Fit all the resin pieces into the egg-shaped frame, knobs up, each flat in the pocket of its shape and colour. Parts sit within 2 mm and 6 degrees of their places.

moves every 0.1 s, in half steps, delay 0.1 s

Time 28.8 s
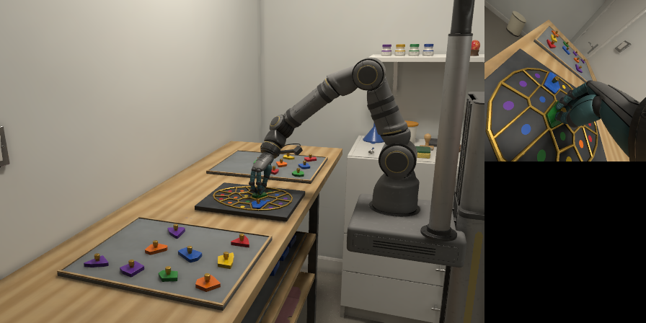C516 R511618578495600493433491426003t513533604i521547605m505551605e590531582

hold
Rt502510497i498494498
hold
Rt502508497i499495498m500495498
Rt500503499i500499499m500498499
R500500502t500500499i500501500m500501500
R500498502t500499500i500502500m500502500
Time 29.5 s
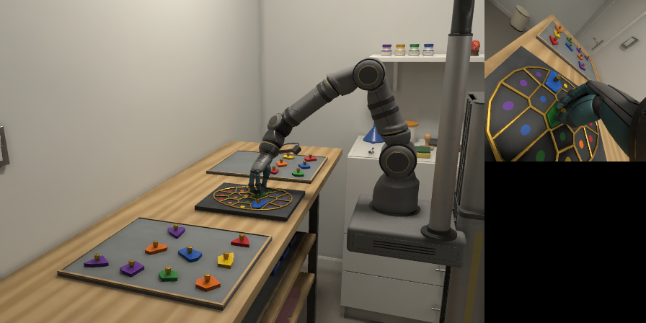C516 R511618578497600496433495426005t513531604i521548605m505551605e590531581

R500496502t500498500i500502500m500502500
R500492502t500498500i500502500m500502500
R500486502t500494500i500506500m500506500
R500474502t500488500i500511500m500511500
R501466508t500488500i499511500
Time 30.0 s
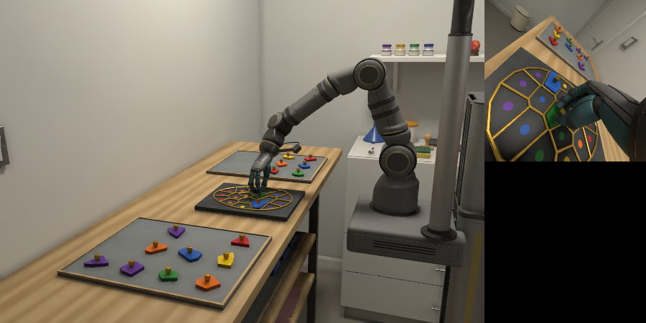C516 R511617578496600496433495426015t512527604i521553605m505556605e591531581

R507470531500502498500m500504500
R514480561500506498500
R524490600500510498500
R533496627502514498500
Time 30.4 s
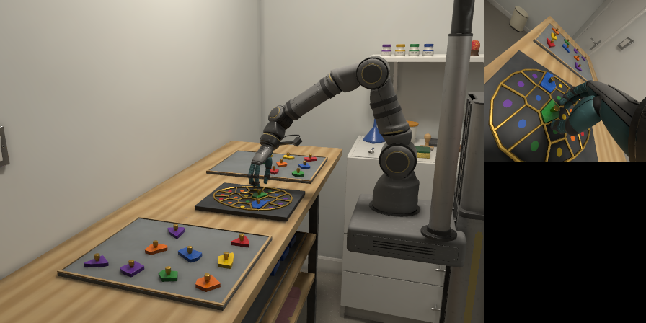C516 R512612582497600496432495427032t512517604i520562605m506563605e593530581

R537498645502514498500e490508525
R537500651502516498500
R538500653502516498500
R540500653502516498500
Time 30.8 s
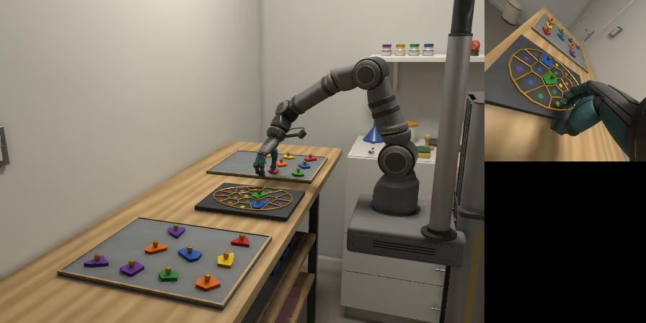C516 R518612610498600497425497434033t512517604i520562605m506562605e591532587

R540500653502514498500
R540500653502516498500
R538500653502516498500
R537502651504516498500
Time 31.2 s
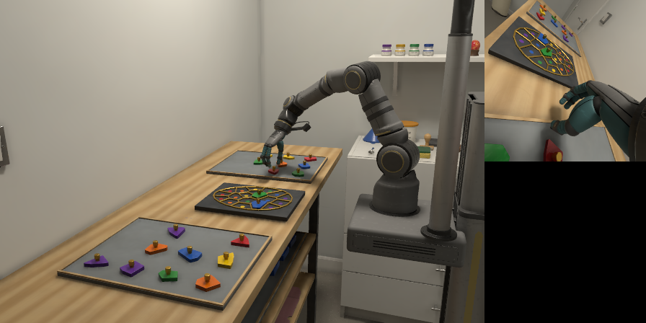C516 R525611633499600498420498440033t512517604i520562605m506562605e588536595

R537508645504514500500
R536514635504514500500
R527518606502512500500
R519518572
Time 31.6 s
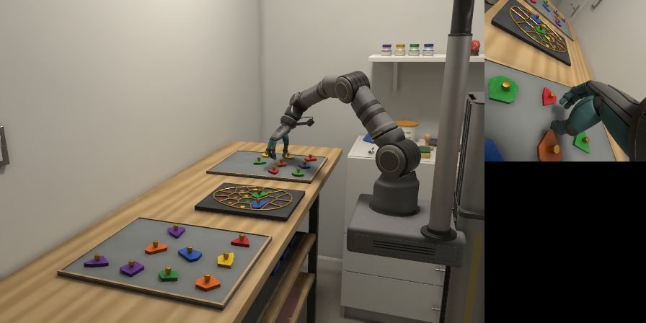C516 R532613662500600500414499448033t512517604i520562605m506562605e584548611

R510514535
R503508514502502500500
hold
hold
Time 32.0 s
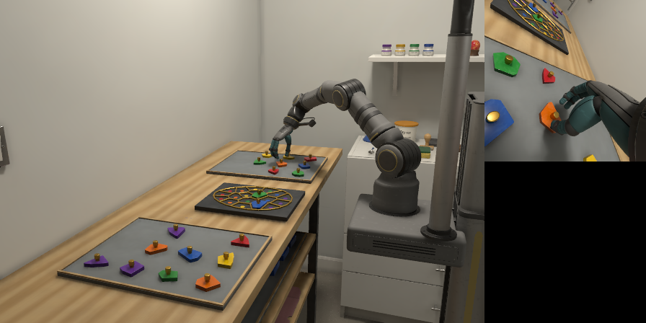C516 R534615669500600500413500450033t512517604i520562605m506562605e584551614

hold
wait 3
R498500498
hold
hold
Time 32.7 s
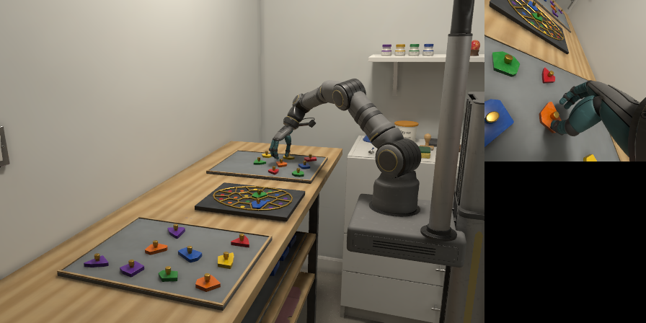C516 R533615669500600500413500451033t512517604i520562605m506562605e584550614

hold
R500508500t500503500i500497500m500497500
R500516500t500505500i500495500m500495500
R500520500i500495500m500495500
R500520498t500504500i500495500m500495500
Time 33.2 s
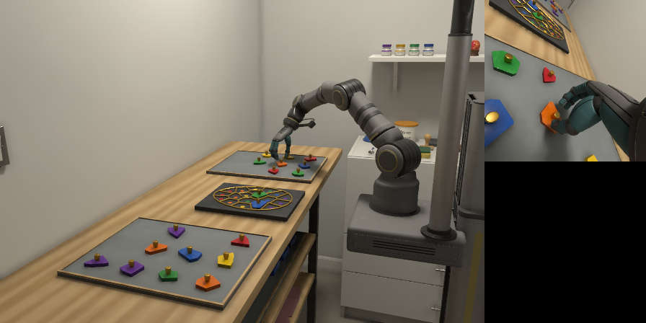C516 R533617669500600500413500451028t512519604i520560605m505560605e584551614

R500514498t500504500i500495500m500495500
R500510500t500504500i500495500m500495500
Rt500504500i500495500m500495500
Rt500504500i500495500m500495500
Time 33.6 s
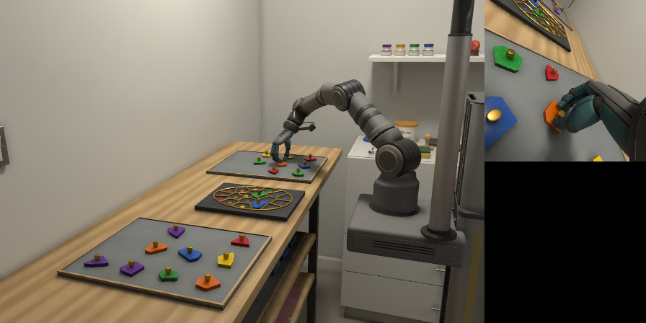C516 R533620669500600500413500450016t513524604i520553605m505553605e583551615

Rt500504500i500495500m500495500
Rt500504500i500494500m500495500
Rt500504500i500494500m500495500
Rt500499500i500494500m500500499
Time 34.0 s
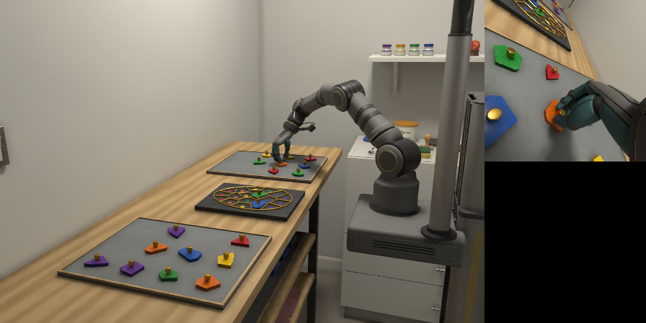C516 R533620669500600500413500450008t513528605i520548606m506548606e583551615

Rt500505499i499498499m500498499
R500496500t501510497i499498498m499496498
R500486500
R498470498i499497499m500494498
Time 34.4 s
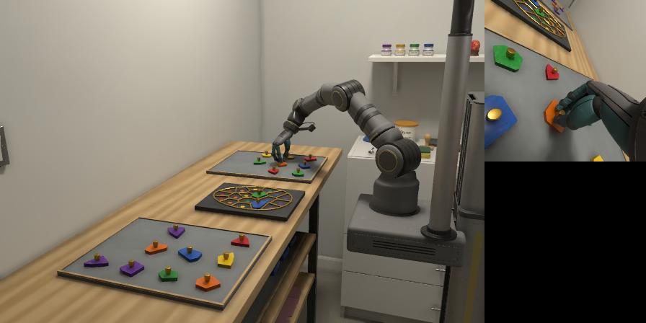C516 R533620669500600500413500450005t513528605i520545606m505547606e583551615

R495452490i499496499
R488440477500502500500e499474470
R472448443502504498500
R455468410506506495500
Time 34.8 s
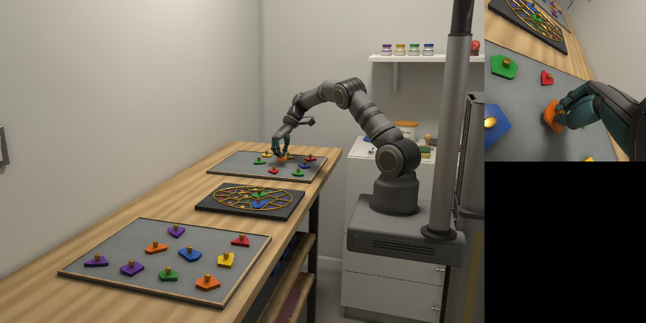C516 R532611666500600500413500451005t513529604i520545606m506547606e583547610

R440486379508508495500t500509497i499495498m499494497
R432494362508510495500t500511497m499493497
R429498354508510495500t500512496
R429498354508510495500
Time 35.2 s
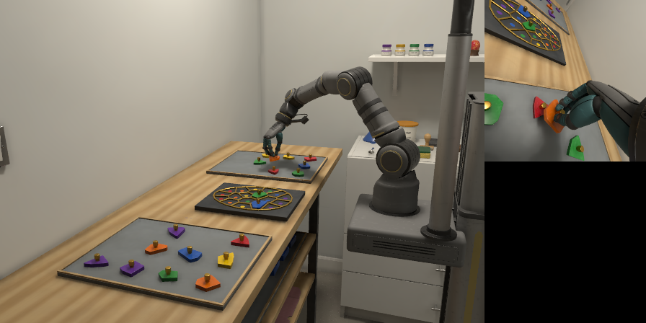C516 R522609645503600505410505456004t513529605i520545605m506547606e586537594

R429498354510510495500m499493496
R429498354510512495500
R429500354510512495500
R429500356508510495500
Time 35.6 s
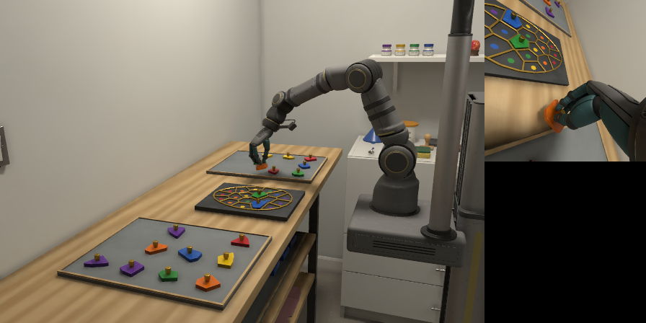C516 R511609623506599510408510462004t513529604i520545605m505547606e588533585

R432508366508510497500
R439518377506508497500t500508498i499497499m500495498
R455526412506506497500
R472526446t499508498
